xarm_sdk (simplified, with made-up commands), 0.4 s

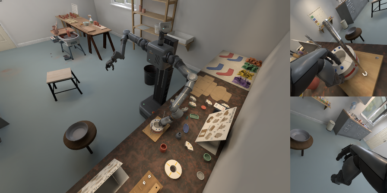R 512 -380 979, 0 1 -100, 77 -64 0, 31, tips 17 14 123, 26 78 125, 6 43 75, -13 40 67. L 517 540 810, 3 -4 -100, -90 44 -5, 19, tips 15 -21 123, 26 -69 125, 6 -45 63, -14 -43 56. Base. Camera 1092 857 1859, -49 -49 -72, -74 67 4
right.set_servo_cartesian([512.2, -380.3, 979.0, -179.8, -0.6, 50.2])
right.set_gripper_position(272)
right.move_thumb(16.9, 13.6, 123.2)
right.move_index(26.4, 78.3, 125.2)
right.move_middle(5.6, 43.3, 74.6)
right.move_ring(-13.1, 40.0, 66.6)
left.set_servo_cartesian([517.0, 540.2, 810.5, -177.3, -1.3, -116.3])
left.set_gripper_position(170)
left.move_thumb(15.4, -21.4, 123.2)
left.move_index(25.5, -69.4, 125.5)
left.move_middle(5.6, -44.8, 63.4)
left.move_ring(-13.5, -42.6, 56.1)
base.move(0.0, 0.0, 0.0)

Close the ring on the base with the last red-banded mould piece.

right.set_servo_cartesian([544.1, -290.9, 979.6, -179.9, -0.5, 62.8])
right.set_gripper_position(274)
right.move_index(26.6, 79.0, 125.2)
right.move_middle(5.6, 43.3, 74.7)
right.move_ring(-13.2, 40.0, 66.1)
left.set_servo_cartesian([517.4, 540.2, 810.1, -177.4, -1.3, -116.3])
left.set_gripper_position(273)
left.move_thumb(16.5, -13.4, 123.2)
left.move_index(26.6, -79.8, 124.3)
left.move_middle(5.6, -43.0, 71.9)
left.move_ring(-13.5, -40.0, 63.9)
